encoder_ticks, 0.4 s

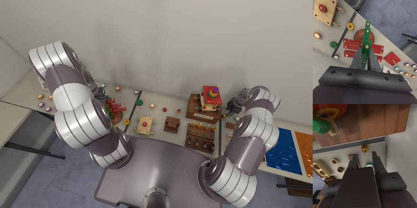R joints 22 75 14 52 0 41 -112, 539 -376 87, -1 1 -100, 100 0 -1, 44. L joints 45 8 52 90 0 30 -20, 304 432 250, 0 0 -100, -43 90 0, 21. Torso joints 859. Base. Camera 7 17 918, 49 13 -86, 25 -97 0
2293,2896,2202,2634,2051,2511,779,44,2562,2136,2637,3072,2052,2393,1823,21,859,0,0,2048

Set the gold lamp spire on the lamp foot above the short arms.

2291,3014,2176,2545,2056,2506,783,44,2564,2162,2650,3060,2052,2366,1820,12,859,0,0,2048
